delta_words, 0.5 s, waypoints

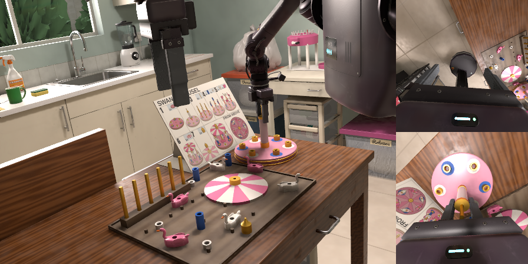R 192 440 1415, 0 100 1, 32 0 -95, 33. L -52 108 542, 0 100 0, -26 0 96, 110. Base. Camera 586, -4 31 95, 99 13 0

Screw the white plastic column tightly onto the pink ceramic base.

R right 1 near 1 cw 61 close 8 L right 0 B500500500
